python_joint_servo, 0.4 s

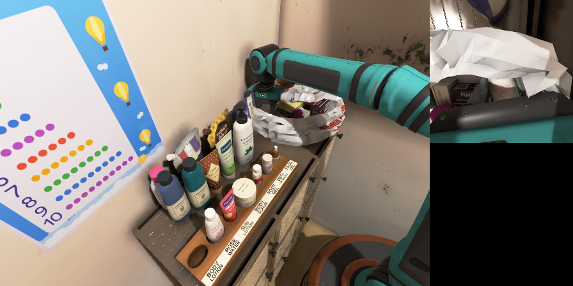R joints 16 4 94 5 85 62, 666 -157 24, -3 9 -100, 98 20 -1, 55. Camera 306 447 601, 52 -48 -71, -76 -64 -13
arm.servo_j([0.282, 0.068, 1.640, 0.081, 1.488, 1.082])
arm.gripper.move(0.055)

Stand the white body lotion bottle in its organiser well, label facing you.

arm.servo_j([0.308, 0.048, 1.558, 0.064, 1.577, 1.091])
arm.gripper.move(0.046)
